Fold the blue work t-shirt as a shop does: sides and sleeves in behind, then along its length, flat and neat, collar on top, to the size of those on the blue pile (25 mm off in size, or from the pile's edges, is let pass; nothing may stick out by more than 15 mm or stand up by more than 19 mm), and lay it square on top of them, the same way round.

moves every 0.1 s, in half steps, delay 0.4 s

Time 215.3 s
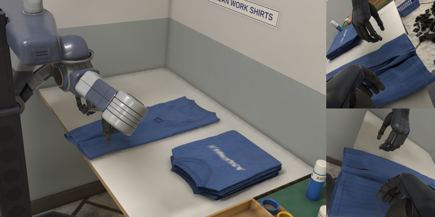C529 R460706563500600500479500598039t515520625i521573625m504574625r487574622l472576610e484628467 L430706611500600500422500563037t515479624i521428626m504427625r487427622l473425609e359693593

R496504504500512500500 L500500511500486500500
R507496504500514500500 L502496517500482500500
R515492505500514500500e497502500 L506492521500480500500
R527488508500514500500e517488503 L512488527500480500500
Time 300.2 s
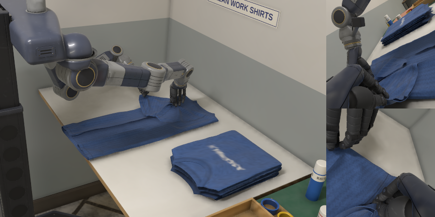C529 R527718661501599490489510599000t514552621i523555627m504543624r487547622l472549609e499646573 L490709667530594483418534546000t513455625i522449626m502452626r488454622l472451610e405695639

R497500497506500500500
R497500497
hold
hold
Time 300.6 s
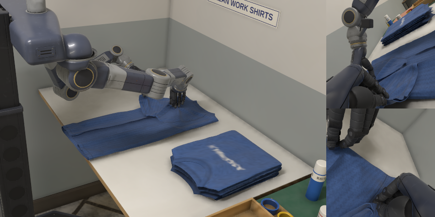C529 R526719661500600501491499600000t514552621i523555627m504543624r487547622l472549609e502649566 L490709667530594483418534546000t513455625i522449626m502452626r488454622l472451610e405695639

hold
hold
hold
R499496496
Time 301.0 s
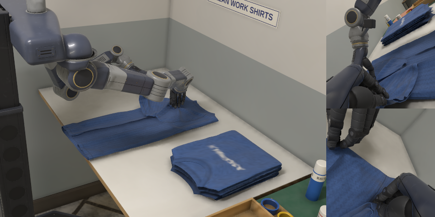C529 R526720661499600503491497600000t514552621i523555627m504543623r487547622l472549609e503650564 L490709667530594483418534546000t513455625i522449626m502452626r488454622l472451610e405695639

hold
R497498497
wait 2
Rt505526484i495475489m501494496
Rt504514492i496484493m500503499r499506500l499505501
Rt501490501i498499498m499518504r500513500l499515501
Rt501475504i499510500m499523503r500517501l500517500
Rt501471504i500512498m500517502r501511500
Rt501467506i498511498r500509500l501507499
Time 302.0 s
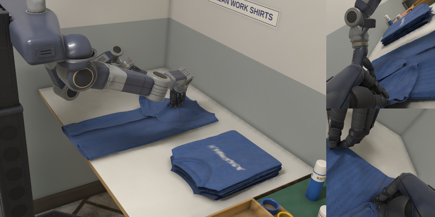C529 R526720661500600503491497600000t514552621i523555627m504543623r487547622l472549609e503650564 L490709667530594483418534546000t513454625i522449626m502452626r488454622l472451610e405695639

Rt500488501i499506499m501506500r500505499l501505500
Rt500497500i499501500
Rm500504500
Rt500502500
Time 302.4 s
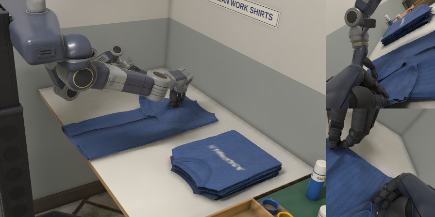C529 R526720661499600503491497600012t515535623i522563626m503561625r487563622l472565609e503650564 L490709667530594483418534546000t513454625i522449626m502452626r488454622l472451610e405695639

hold
Rt500502500
Rt500504500i500498500m500499500r500494500l500494500
Rt500508498i500496499m500498499
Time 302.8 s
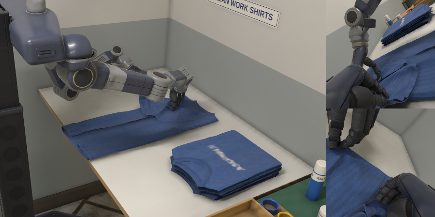C529 R526720661499600503491497600029t515524624i521567625m504567625r487568621l472570609e503650564 L490709667530594483418534546000t513454625i522449626m502452626r488454622l472451610e405695639

Rt500509498i500495499m500497499
R497496497t500506499r500497500l500497500
R499490496t500501500i500499500m500499500
R499476493503502500500t500498501i500501501l500498500
R497464491504504499500t500497501r500499500
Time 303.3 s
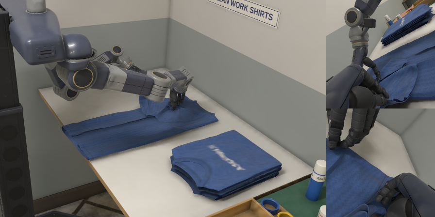C529 R526720661499600503491497600021t515529624i521564625m504566625r487563621l472565610e503650564 L490709667530594483418534546000t513454625i522449626m502452626r488454622l472451610e405695639

R498456489504504499500t500494501i500505501m500503501r500507500l500507500
R500454486504506502500i500504500
R503456480503508500500e519472471
R504460475503510500500e521468467
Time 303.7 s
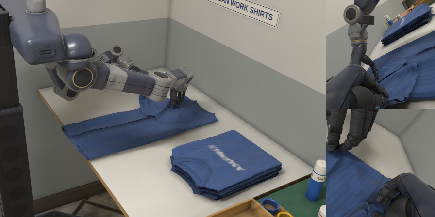C529 R526716660499600504493496600017t515532623i521563625m504565624r487561621l472562609e504649562 L490709667530594483418534546000t513454625i522449626m502452626r488454622l472451610e405695639

R508458465500514500500
R514458454500514500500
R519460444500514500500
R522462438499516501500
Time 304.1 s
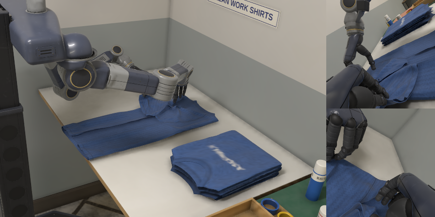C529 R527707657500600507498493600025t515527624i521567625m504567625r487567621l472569610e509644555 L490709667530594483418534546000t513454625i522449626m502452626r488454622l472451610e405695639

R523464434499516501500e512470440
R525468430500516500500e509470437
R525472433500516500500e505474441
R523476434499516501500e500478442
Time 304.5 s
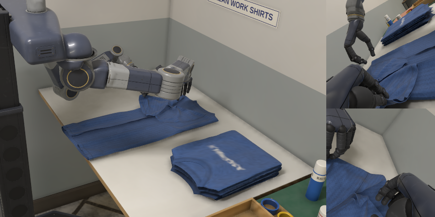C529 R531698647501600507509493599026t515527624i521567625m504567625r487568621l472570610e514637544 L490709667530594483418534546000t513454625i522449626m502452626r488454622l472451610e405695639

R523480434497516503500e499480449
R523482434497514503500e497478453 L499496499
R522482436497514500500e494480453 L504486496501500501500
R522484436497514500500e493488452 L509478492503500503500
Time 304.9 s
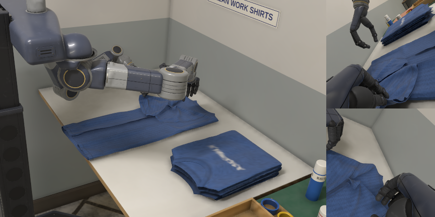C529 R537692633502600507521493597026t515527624i521567625m504567625r487568621l472570610e516631530 L490709667530594483418534546000t513454625i522449626m502452626r488454622l472451610e405695639

R522486436496514501500e491488456 L514470489503500506500e507492504
R522488436496514501500e489486459 L520466486503500506500e521490513
R519488438497514503500e487488457 L523466484504500507500
R519488441499512501500e488490464 L525466482505500506500
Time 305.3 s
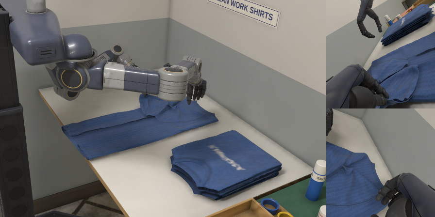C529 R542688618502600505532495595026t515527624i521567625m504567625r487568621l472570610e515626518 L491707666529594484418533546000t513454625i522449626m502452626r488454622l472451610e406695639

R519492444497512500500e487490466 L526468478504500504500
R517494445497512500500e487492468 L528472477503498506500
R517494451499510501500e488494473 L528476477503498506500
R516494455499510501500e491500478 L528480477503498506500
